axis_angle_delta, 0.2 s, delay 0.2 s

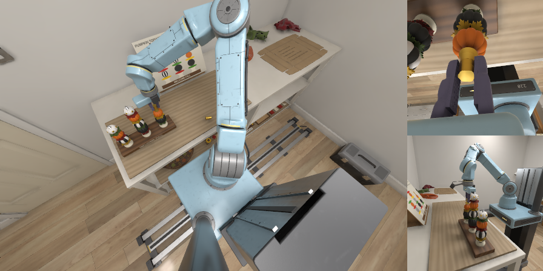R 469 81 193, 0 1 -100, 4 -100 -1, 17. Camera -8 146 703, 37 -27 -89, -58 -81 0

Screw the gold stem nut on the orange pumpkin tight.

position: -0.7 0.2 -0.1; rotation: 0.00 0.01 -1.00 50.7; gripper: 1.0
